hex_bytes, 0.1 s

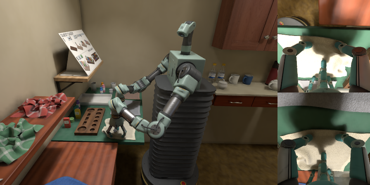R -114 693 978, 0 99 -11, 89 -5 -46, 69, tips 0 -42 146, 37 22 146, -36 21 147. L -121 692 815, 0 99 11, -85 6 -53, 69, tips 0 42 146, 37 -22 146, -36 -21 146. Base. Camera 1511, 2 43 90, 100 -4 0

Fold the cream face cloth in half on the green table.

800800800800800800AC780081A7FC7E67ED7F981C7EC7F98058047FF800800800B4C8007D97F97D18137F38308157F3800800800
